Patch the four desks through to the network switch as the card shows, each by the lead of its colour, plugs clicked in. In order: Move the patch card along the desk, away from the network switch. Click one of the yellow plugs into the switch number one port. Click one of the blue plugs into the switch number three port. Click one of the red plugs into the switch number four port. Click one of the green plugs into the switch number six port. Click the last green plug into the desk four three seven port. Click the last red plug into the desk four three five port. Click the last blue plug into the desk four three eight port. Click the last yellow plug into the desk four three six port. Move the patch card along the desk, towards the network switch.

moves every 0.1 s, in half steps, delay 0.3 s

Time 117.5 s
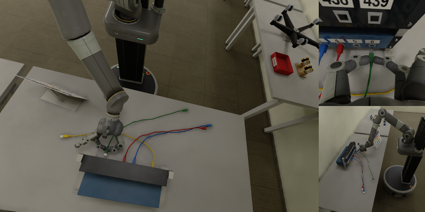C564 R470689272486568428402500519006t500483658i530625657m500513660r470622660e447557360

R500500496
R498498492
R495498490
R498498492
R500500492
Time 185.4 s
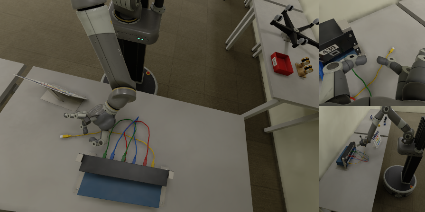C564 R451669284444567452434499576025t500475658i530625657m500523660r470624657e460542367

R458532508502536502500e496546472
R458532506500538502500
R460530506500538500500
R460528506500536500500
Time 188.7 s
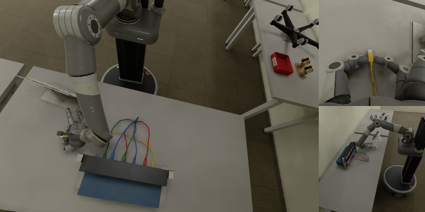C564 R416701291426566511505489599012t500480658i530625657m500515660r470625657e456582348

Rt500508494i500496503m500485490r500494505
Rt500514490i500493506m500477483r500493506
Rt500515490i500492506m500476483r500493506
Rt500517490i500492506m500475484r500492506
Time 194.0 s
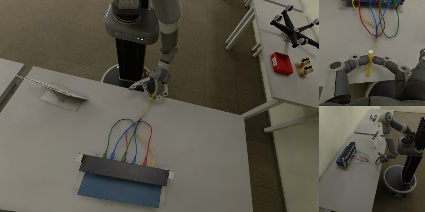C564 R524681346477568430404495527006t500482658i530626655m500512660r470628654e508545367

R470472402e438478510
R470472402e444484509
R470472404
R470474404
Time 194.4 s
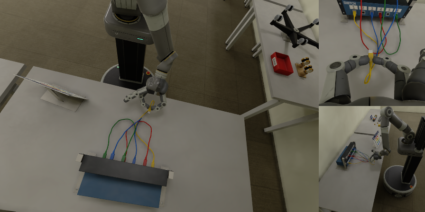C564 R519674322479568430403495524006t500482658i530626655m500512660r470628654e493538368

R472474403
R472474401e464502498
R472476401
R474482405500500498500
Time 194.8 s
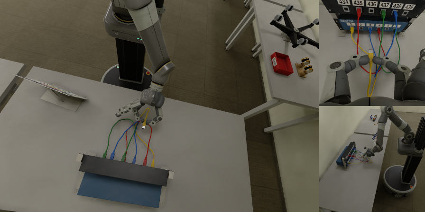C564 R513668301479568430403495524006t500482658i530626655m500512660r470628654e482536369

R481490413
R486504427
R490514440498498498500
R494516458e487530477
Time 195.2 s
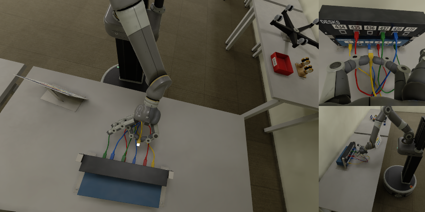C564 R507663279479568430403495524006t500482658i530626655m500512660r470628654e477538368

R494514472
R497508486
hold
hold
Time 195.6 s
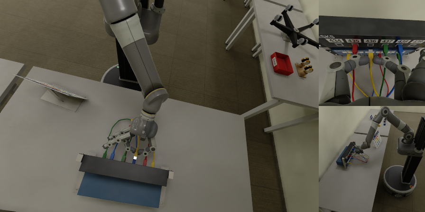C564 R506666268480568429403496523006t500482658i530626655m500512660r470628654e474544363

hold
R498500496
R496500492
R495500490
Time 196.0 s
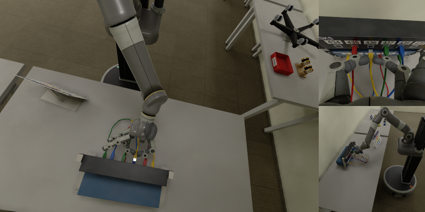C564 R505667266481568429403496523006t500482658i530626655m500512660r470628654e474545362

R497500488
R499500488
R499500490
R497498490
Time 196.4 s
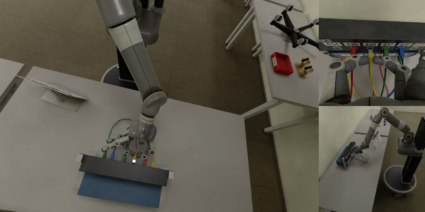C564 R504667264481568429403496523006t500482658i530626655m500512660r470628654e474546361

R495498486
hold
Rr500498501
R498504494
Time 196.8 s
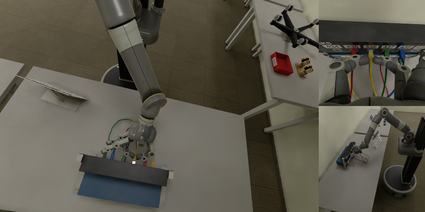C564 R505667263481568429403497523006t500482658i530626655m500512660r470628654e474546361

Rr500499501
R498504496t500513492m500480487
R498504498t500504498m500493497
R498504500t500499500m500501500
R498504502t500498500m500502500
R500504504t500496500m500504500
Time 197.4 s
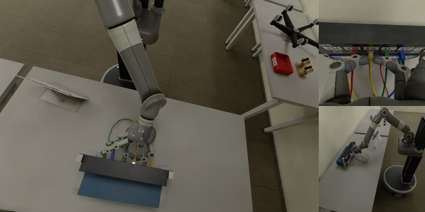C564 R504666262481568429403497523006t500482658i530626655m500512660r470626655e473546361

R503504510t500496500m500504500
R505504518t500496500
R505504520t500498500m500503500
R503508518
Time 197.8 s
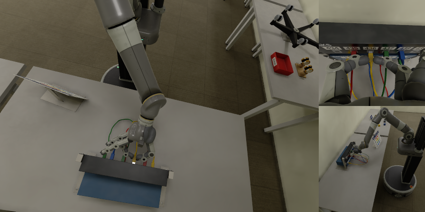C564 R504666262481568429403497523008t500481658i530626655m500513660r470626655e474546361

R503510512t500501500i500499501r500499501
R502512508t500502500
Rt500503500
R500506504i500499501
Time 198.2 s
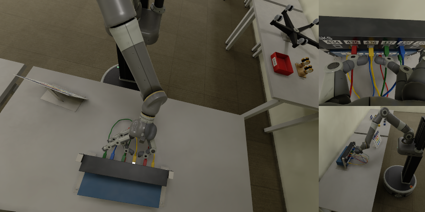C564 R505667265481568429403497523016t500478658i530626655m500517660r470626655e474546361

Rt500503500
hold
Rt500503500m500497499
Rt500505500m500494499
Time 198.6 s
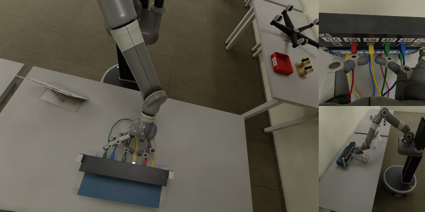C564 R505669267481568429403497524015t500480658i530625656m500518660r470625656e474546361

Rm500495500
Rt500504500m500495500
Rt500504500m500495500
Rm500494499
Rt500504500m500494499
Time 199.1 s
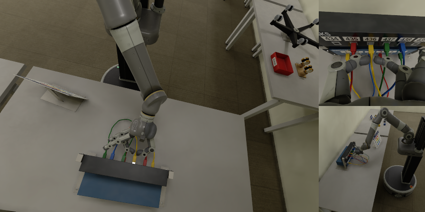C564 R505669267481568429403497523006t500485658i530625657m500514660r470625656e474546361

Rt500499500m500498499
Rt500505497i500497503m500490494r500497503
Rt500510493i500495505m500481488r500493506
Rt500509495i500493506m500485491r500493506
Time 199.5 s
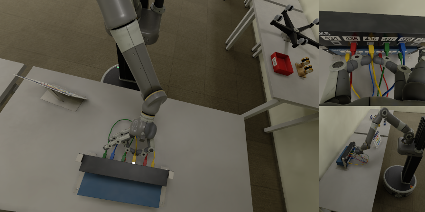C564 R505669267480568429403496523002t500487658i530625657m500512661r470625656e475546361

R500500496t500508495i500492506m500486492r500492506
R498500492i500494505r500492506
R497500486t500509495i500493505m500485491r500492506
R495500484i500493505m500484491r500492505
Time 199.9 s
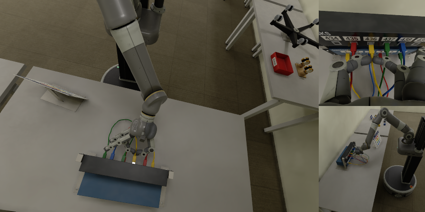C564 R505669267481568429403496523001t500487658i530619662m500511661r470619662e475546361

R495500480t500509494i500497502m500483490
R493500476t500510494i500497502r500496503
R493500476i500497502m500482489r500497502
R490500473
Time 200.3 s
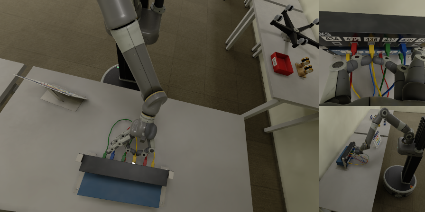C564 R506669266481568429403496523001t500487658i530611668m500511661r470609668e475547361

R490500469t500511494i500497502m500480489r500497502
R490502473
R490502471t500512493i500497501m500479487r500497502
hold
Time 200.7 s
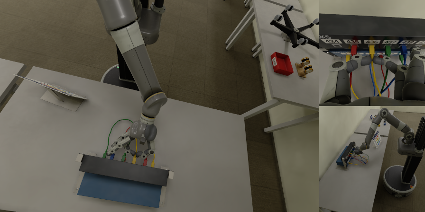C564 R506669265481568429403497523001t500487657i530608670m500512660r470606671e475547360

Ri500497501m500477487
Rt500513493i500496502m500477486r500498501
hold
Rt500514492i500496502m500475485r500497501
R488502473i500496502r500497501
R491502481m500474484r500496502
R491502490t500515491i500497502m500473483r500495502e494504496
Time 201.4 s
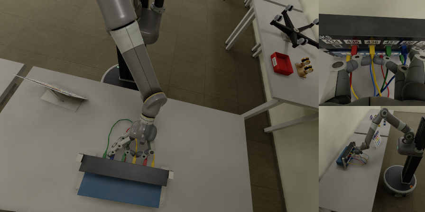C564 R506669265481568429403497522001t500488657i530602673m500512660r470603672e475547360

R494502500e494502498
R496502506t500516490i500497501m500473482r500495502
R496504506
hold
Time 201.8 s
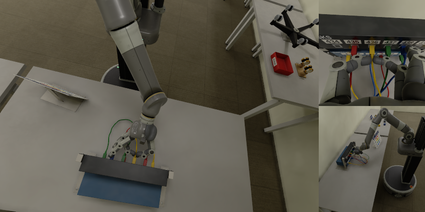C564 R506669265481568429403497523001t500487657i530598675m500512660r470599674e474547360

Rt500517489i500499501m500473481
hold
Rr500498501
R498504504t500513491i500505498m500479485r500504499
R498502504t500503496i500517491m500493493r500516491
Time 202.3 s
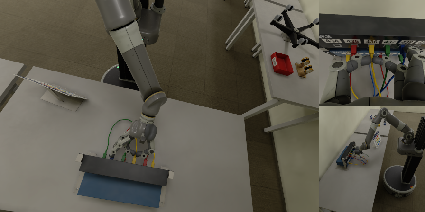C564 R505669265481567429403496523000t500487658i530596675m500510661r470597675e474547360

Rt500494499i500523485m500506498r500525484
R498500504t500492500i500521486m500509499
R500498504t500492501i500514489m500510501r500515489
R500496504t500493501i500509493m500509502
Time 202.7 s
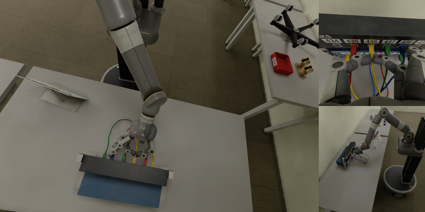C564 R505669265481568429403496523000t500487658i530601674m500510661r470602673e474547360

R500490506m500506501
R501480510t500496500i500504496m500501500
R501466524t500498500i500502498m500498500
R502458540t500501500
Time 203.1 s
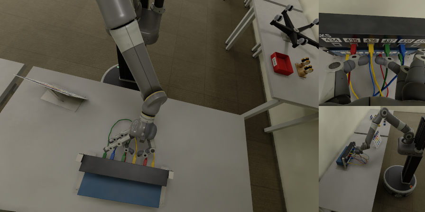C564 R505669266481568429403496523014t500480658i530622660m500518660r470623658e474546361

R504458562498500500500t500502500i500503497m500498500
R505466578498498498500e497450548
R505470580496496498500t500502500e493456547
R502474572494494498500
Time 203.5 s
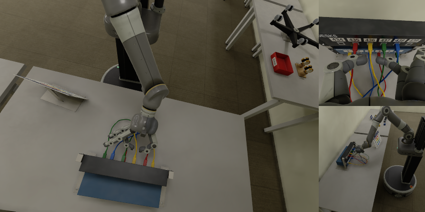C564 R506663270481568429403497523020t500477658i530622659m500520660r470625656e475539366

R501478558494494498500
R503482544496496498500
R501490524
R500496508
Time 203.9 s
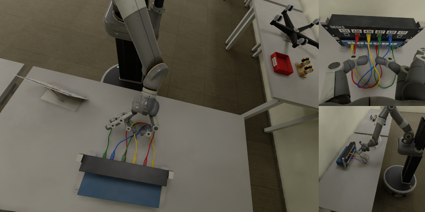C564 R506655288484565426402499520017t500479658i530622659m500519660r470625656e474529377

hold
hold
hold
Rt500494506i500500499m500505505r500496503
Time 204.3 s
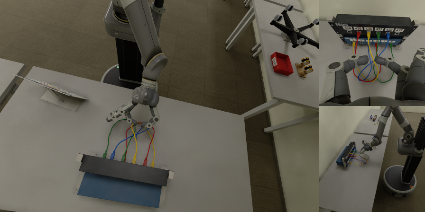C564 R507652295486564424402500518016t500479658i530622659m500519660r470625656e474526381

Rt500477517i500490508m500525517r500487511
Rt500451522i500484512m500551520r500477516
Rt500438513i500478513m500560512r500471517
Ri500484509m500542503r500476513
Rt500472497i500491504m500520498r500487506
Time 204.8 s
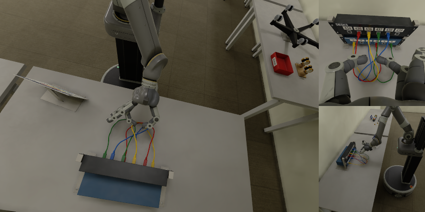C564 R507652294486564425402500518029t500473664i530618663m500526667r470621660e474526381

Rt500485496i500500499m500511497
Ri500504497
R498500500500498500500t500498499i500498498m500501499r500497501
R486496505500494500500t500509499i500490497m500489499r500488500
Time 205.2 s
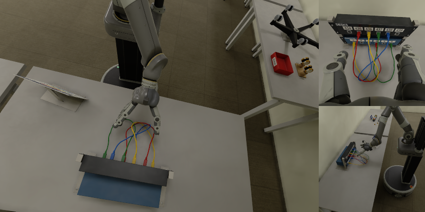C564 R507652294486564425402500518145t500415678i530591680m500583680r470592677e474526381

R469492510500490498500t500511500i500489498m500488500r500488500
R453490515500486496500t500510499m500489499r500490499
R441486518500482496500t500508499i500491499m500489500r500490499
R437486520502480496500t500507499i500490499m500488500r500489500
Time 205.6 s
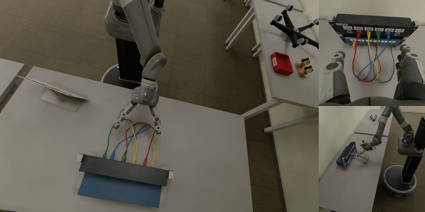C564 R506652295487564424401500517150t500411677i530585681m500585679r470587679e473525382

R439486522502480496500t500507499i500490499m500488500r500488500
R441486520500482496500t500507500i500489500m500488500r500488500
R445488517500482498500t500508500i500488500m500488500r500488500
R449488515502484498500t500508500i500488500m500488500r500488500
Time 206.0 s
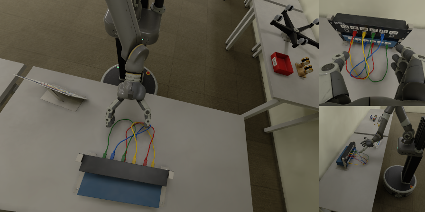C564 R494649298498564424400502504123t500423676i530572678m500569678r470572678e463520392

R453488513502484498500t500509500i500488500m500488500r500488500
R453490515500484496500t500510500i500488500m500488500r500488500
R453490515500484496500t500510500i500488500m500488500r500488500
R453490513502486496500t500511500i500488500m500488500r500488500
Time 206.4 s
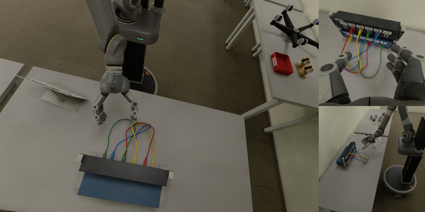C564 R482646302510565425401504491100t500431676i530558678m500555678r470558678e452518402

R455492513502486498500t500511500i500488500m500488500r500488500
R453492515500484498500t500511500i500488500m500488500r500488500
R447490517500482496500t500512500i500488500m500489500r500488500
R441490518502482494500t500512500i500489500m500495500r500494500
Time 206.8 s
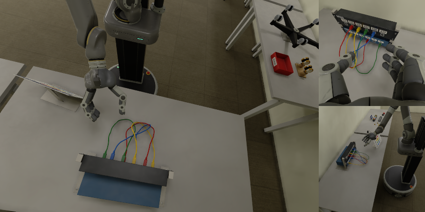C564 R472644305520565427402507480076t500441676i530545678m500541678r470543678e437521413

R437492518502480496500t500512500i500495500m500496500r500495500
R433492518502478496500t500512500i500496500r500496500e401604584
R429492520504478494500t500512500e422600575
R425492522504476494500t500503500i500498500m500498500r500498500e440596562
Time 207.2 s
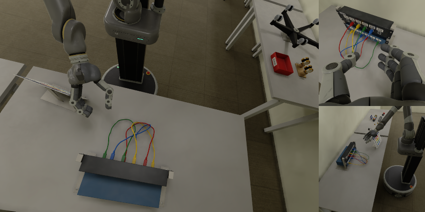C564 R462642308529566430405508469053t500453676i530532678m500529678r470531678e415533428

R419494525504472494500t500510497i500493498m500494498r500494498e449596549
R411496527506470492500t500502500i500499500m500499500r500499500e458588531
R409498527508470492500t500509498i500497499m500497499r500496499e469572510
R409500527508470494500t500501501i500503501m500503501r500503501e477554491
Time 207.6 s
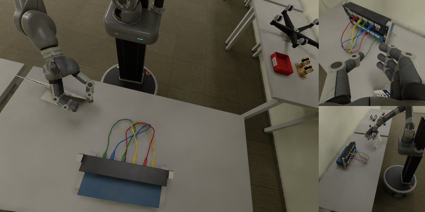C564 R445640314543566438413513452037t500466676i530527678m500526678r470527678e397554445

R411502527510470493500t500503499i500499500m500501500r500499500e482540473
R411504525510470493500t500499501i500503501m500503501r500503501e485532457
R411504523510470495500e491520444
R411504525510470495500e494514432
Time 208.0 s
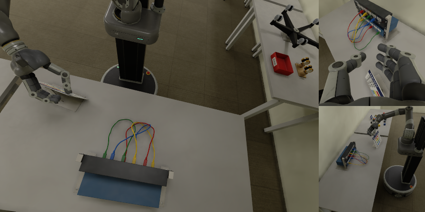C564 R425639320559565452427519435028t500472675i530524677m500523677r470524677e390571449

R413504525512470495500i500501500e497514420
R415506523512470497500e501516412
R421504521510472497500
R431502518510476497500
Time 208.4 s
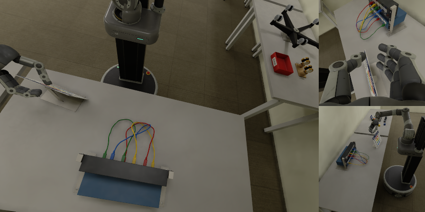C564 R404640327571564471444526422032t500471676i530526678m500526678r470526678e387577439

R441502516510478499500
R455502511508482502500
R466500506506486502500
R480498503504490502500
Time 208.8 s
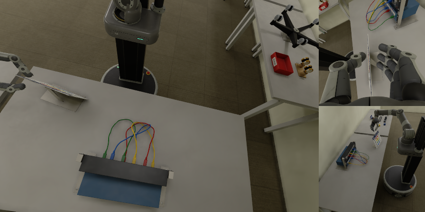C564 R386641333577563489461533414032t500471676i530527678m500526678r470526678e388581421

R494498498
hold
hold
hold
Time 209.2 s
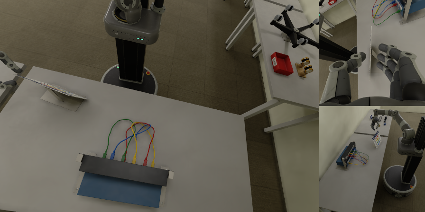C564 R378641335578563499469537412032t500471676i530527678m500526678r470526678e391584407

hold
hold
hold
hold
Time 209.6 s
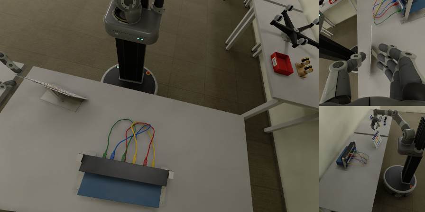C564 R378641335577563500470537412032t500471676i530527678m500526678r470526678e392584406

R510516503
R520532507
R527544510
R529548510e484516535
R531552510e486520537
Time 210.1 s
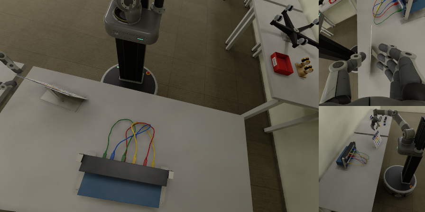C564 R379642335577564500470537412032t500471676i530527678m500526678r470526678e391584407

R531552512e488516535
R527544510e489516525
R523536509e491516521
R518528505
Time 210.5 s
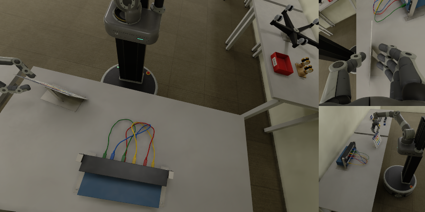C564 R385653338577563501470537412032t500471676i530527678m500526678r470526678e388587415

R512520505
R506510504
hold
hold
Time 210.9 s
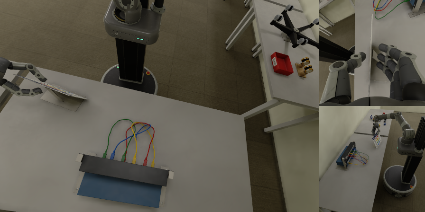C564 R390661339577563500470537412032t500471676i530527678m500526678r470526678e387590420

hold
hold
hold
R498500502
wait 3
Rt500505500i500495500m500495500r500495500
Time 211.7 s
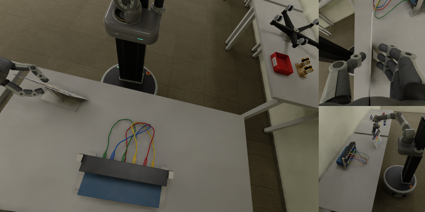C564 R391663340577563500470537412032t500471676i530527678m500526678r470526678e386590421

hold
Rt500505500i500495500m500495500r500494500
Rt500505500i500495500m500495500r500494500
Rt500505500i500495500m500495500r500495500
Rt500505500i500495500m500495500r500494500
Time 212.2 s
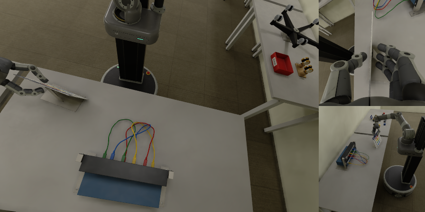C564 R391663340577563500470537412024t500475676i530523678m500522678r470523678e386590421

Rt500505500i500495500m500495500r500494500
Rt500505500i500495500m500495500r500494500
Rt500505500i500495500m500495500r500494500
Rt500505500i500495500m500494500r500494500
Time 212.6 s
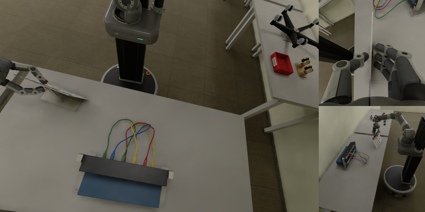C564 R391663340577563500470537412015t500479676i530518678m500518678r470517678e386590421

Rt500502500i500495500m500494500r500495500
Rt500499500i500495500m500495500
Rt500502499i500499499m500499499r500499499
Rt500508497i500498498m500498498r500496498
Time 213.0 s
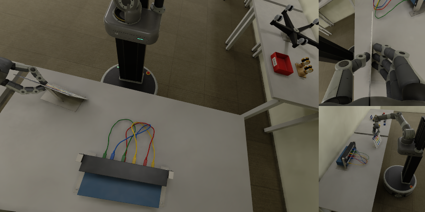C564 R391663340577563500470537412003t500484676i530512678m500511678r470509679e386590421

Rt500514494i500496497m500496497r500494497
Rt500516493i500495498m500494497r500493497
hold
R500496498t500514494i500495498m500493497r500493497
R500490498
R504482498
R510474499
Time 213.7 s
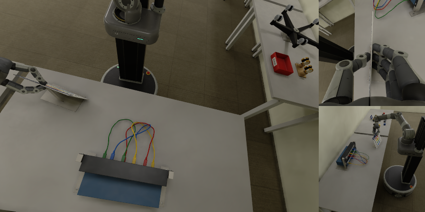C564 R391663340577564500470537412000t500486675i530508677m500508677r470507678e386590421

R518474497
R526480494
R532484492
R537490490500502498500
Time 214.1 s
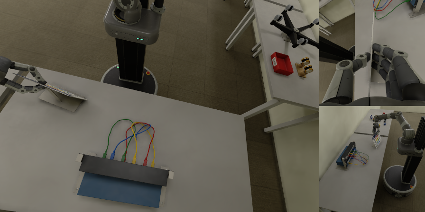C564 R392660340577564500470537412000t500486675i530508677m500509678r470508678e387588422

R545494489e497502514
R549496489502502498500
R553496489
R557494487500502498500
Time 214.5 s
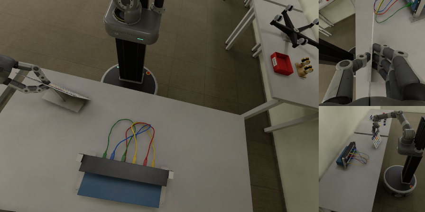C564 R399657338577564500469537412000t500487675i530509677m500509677r470508678e387585424

R561496486500504498500e499500514
R563498486e499504512
R563500486500504500500e498504508
R561500486
